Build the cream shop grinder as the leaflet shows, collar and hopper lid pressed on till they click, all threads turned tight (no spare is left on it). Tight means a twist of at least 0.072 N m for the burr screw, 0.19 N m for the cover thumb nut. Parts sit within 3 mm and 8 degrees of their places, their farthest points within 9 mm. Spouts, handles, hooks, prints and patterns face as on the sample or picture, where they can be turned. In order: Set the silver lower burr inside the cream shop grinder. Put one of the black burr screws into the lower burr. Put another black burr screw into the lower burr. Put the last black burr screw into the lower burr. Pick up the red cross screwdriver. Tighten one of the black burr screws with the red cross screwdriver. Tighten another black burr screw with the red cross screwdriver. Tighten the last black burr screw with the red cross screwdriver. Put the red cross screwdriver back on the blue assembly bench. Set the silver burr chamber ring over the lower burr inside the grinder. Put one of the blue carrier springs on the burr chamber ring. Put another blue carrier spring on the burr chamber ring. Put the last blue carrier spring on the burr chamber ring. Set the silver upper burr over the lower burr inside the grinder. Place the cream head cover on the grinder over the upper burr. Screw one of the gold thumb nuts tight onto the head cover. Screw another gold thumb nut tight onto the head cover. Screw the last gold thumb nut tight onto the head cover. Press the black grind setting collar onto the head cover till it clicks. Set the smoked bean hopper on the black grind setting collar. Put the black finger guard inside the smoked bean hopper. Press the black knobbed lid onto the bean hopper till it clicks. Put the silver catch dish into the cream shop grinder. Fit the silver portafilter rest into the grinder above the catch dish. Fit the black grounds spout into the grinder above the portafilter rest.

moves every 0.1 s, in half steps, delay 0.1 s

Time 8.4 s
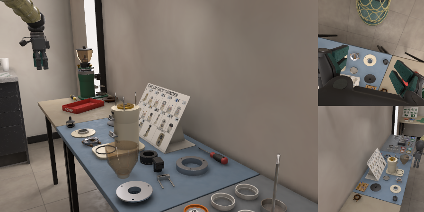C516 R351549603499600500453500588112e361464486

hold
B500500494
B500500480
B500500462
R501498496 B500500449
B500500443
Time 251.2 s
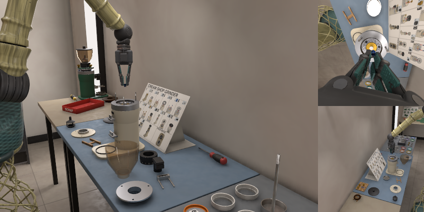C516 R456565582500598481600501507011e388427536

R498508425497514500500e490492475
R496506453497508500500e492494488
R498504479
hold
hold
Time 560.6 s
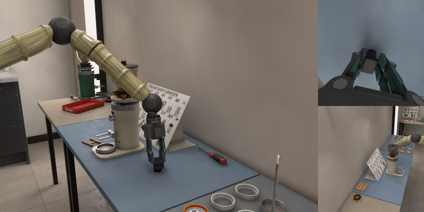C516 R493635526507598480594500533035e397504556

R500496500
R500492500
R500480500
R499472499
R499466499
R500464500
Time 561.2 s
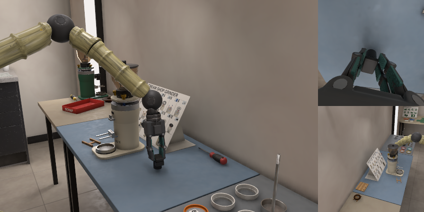C516 R494632526507598480594500533035e396502555

R499470501
R499482501
R500492500
hold
hold
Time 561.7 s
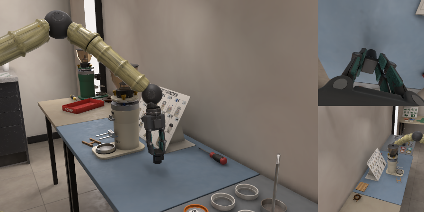C516 R494626526507598480594500533035e394498555

R499498501
R496498502500498500500
R486492506501490501500
R469484513503480503500e485456487
R444472520503466503500e475424471
R422464529503452506500
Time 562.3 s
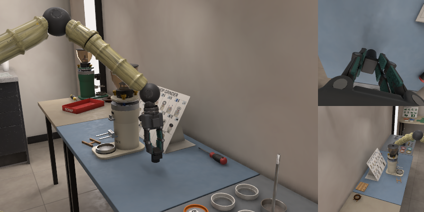C516 R490624527507598482592501540035e392493554

R411458535505444507500
R408458538505442507500
R408458536504442504500
R405458536504440504500
R405456536503440503500
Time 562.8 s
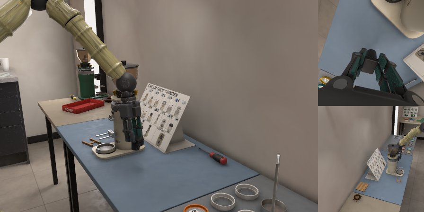C516 R469615536511599489564501577035e379467544

R407456537503440503500
R407460537503440500500
R408462536501440499500
R405464536501440499500
R404466537501438499500
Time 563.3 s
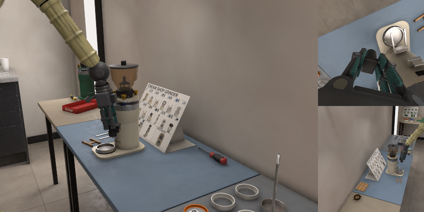C516 R443603545515599499511499599035e363447530

R408468536501440496500
R415472534501446496500
R435480527501458496500
R458486516500472497500
R482494508
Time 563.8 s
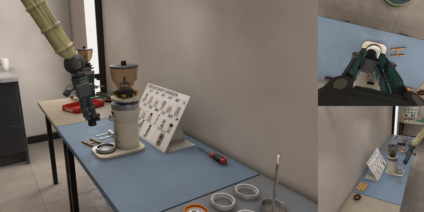C516 R417594555518598509454500589035e351436518

hold
R500500500500500500500
hold
R501500501
R507500507
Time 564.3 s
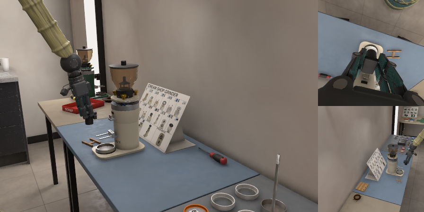C516 R415593556517598510450500586035e349435517

R516498512
R528494523
R538492532
R543494533
R541496529
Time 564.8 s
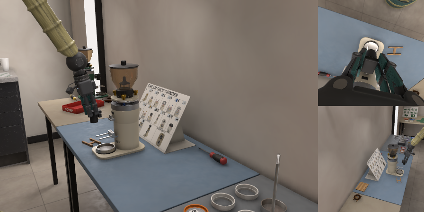C516 R419593560517598510450500586035e352437519

R537498525501498499500
R531500520
R522502515
R515500511
R507500507
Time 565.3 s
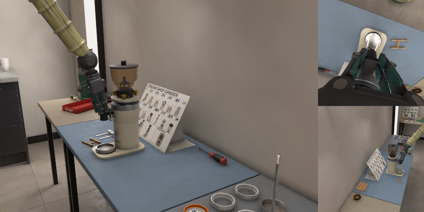C516 R430593567517598510449500586035e357441522

R501502501
R500506500
R500510500
R499508499
R499506499
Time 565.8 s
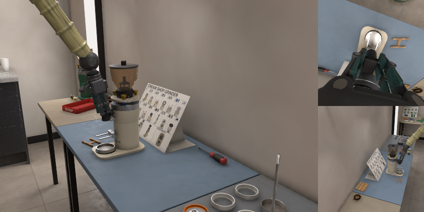C516 R431594568518598510449500586035e359442523

hold
hold
hold
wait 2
R500502500
R500506500
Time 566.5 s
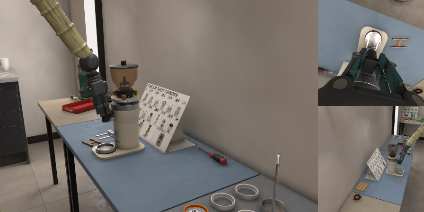C516 R431595568517598511449500586035e359442523

R500510500
R500512500
R500512500
R500508500
hold
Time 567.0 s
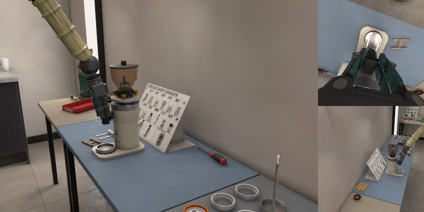C516 R431598568517598511449500586035e361443525

hold
R500500500499500501517
hold
hold
hold
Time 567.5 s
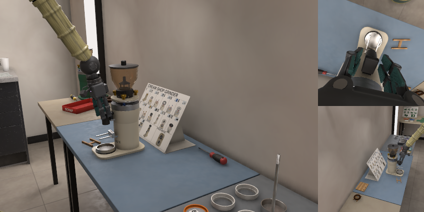C516 R431598568517598510449500586052e361444525

hold
hold
R497494500
R494488497
R484478491
R471468484
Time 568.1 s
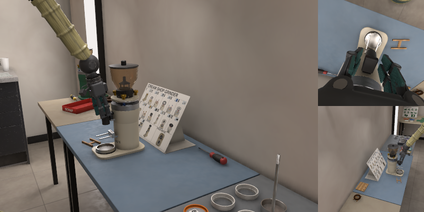C516 R431597568517598510449500586052e360443524

R456458477
R445452469
R440446465
R443444467
R456454474
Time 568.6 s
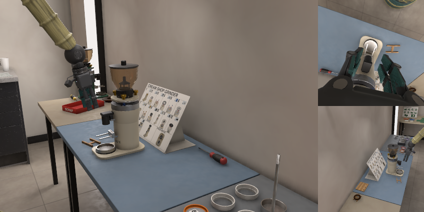C516 R417583560517598510449500586052e346433516

R472470483
R487488494
hold
hold
hold
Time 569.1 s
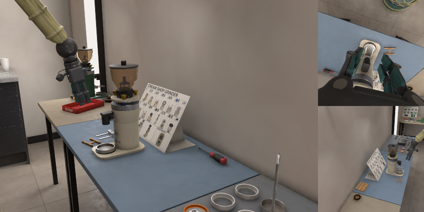C516 R412578557517598510449500586052e337429510

hold
hold
hold
hold
hold
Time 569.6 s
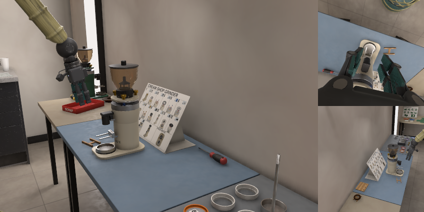C516 R412578557517598510449500586052e337429510

hold
hold
hold
hold
hold
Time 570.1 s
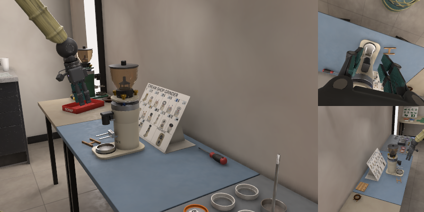C516 R412578557517598510449500586052e337429510

done
